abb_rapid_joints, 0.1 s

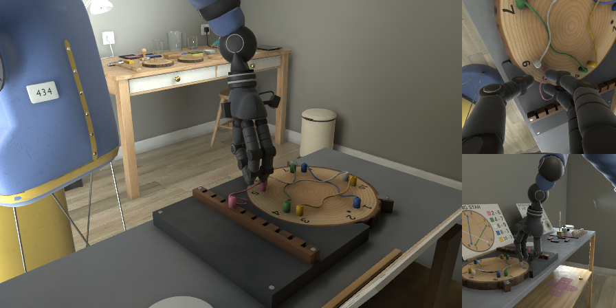R joints 136 3 -126 119 -54 18 -124, 639 46 36, 20 -15 -97, 76 -61 25, 18, tips 0 -21 177, 15 20 178, -15 19 178. Torso joints 481. Camera 958 -666 397, -43 82 -38, 89 46 -1
MoveAbsJ [135.8,2.9,-126.3,118.6,-53.9,18.3,-124.1], vmax, fine, tool0;
g_MoveTo 18.2;
Set_thumb [0.0,-21.0,176.6];
Set_index [15.2,19.9,177.6];
Set_middle [-15.2,19.4,178.0];
Set_torso [481.4];

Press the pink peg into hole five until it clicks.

MoveAbsJ [135.7,3.2,-126.3,118.4,-53.7,18.9,-124.7], vmax, fine, tool0;
Set_thumb [0.0,-20.8,176.6];
Set_index [15.2,19.9,179.3];
Set_middle [-15.2,19.5,177.8];
